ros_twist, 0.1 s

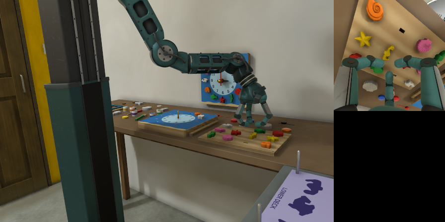R 490 181 52, -1 0 -100, -95 30 1, 27, tips 0 -22 136, 19 11 136, -19 11 136. Base. Camera 524 -734 325, -36 90 -22, 93 36 -6

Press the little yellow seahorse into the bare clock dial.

twist: {linear: {x: 0.012, y: -0.012, z: -0.031}, angular: {x: 0.00, y: 0.00, z: 0.00}}
gripper: {position: 0.027}
thumb: {thumb_x: 0.000, thumb_y: 0.000, thumb_z: 0.000}
index: {index_x: 0.000, index_y: 0.000, index_z: 0.000}
middle: {middle_x: 0.000, middle_y: 0.000, middle_z: 0.000}
cmd_vel: {linear: {x: 0.000, y: 0.000}, angular: {z: 0.00}}
